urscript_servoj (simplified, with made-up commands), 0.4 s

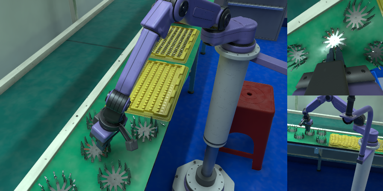R joints 19 -25 62 74 -28 47 107, 613 -69 60, 6 -34 -94, -99 -15 0, 9. Camera 904 396 673, -55 -55 -62, -71 71 0
servoj([0.3283, -0.4295, 1.0756, 1.2878, -0.4922, 0.8196, 1.8649])
rq_move(229)

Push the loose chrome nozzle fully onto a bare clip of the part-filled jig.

servoj([0.3872, -0.4494, 0.9325, 1.4491, -0.2795, 0.7601, 1.6908])
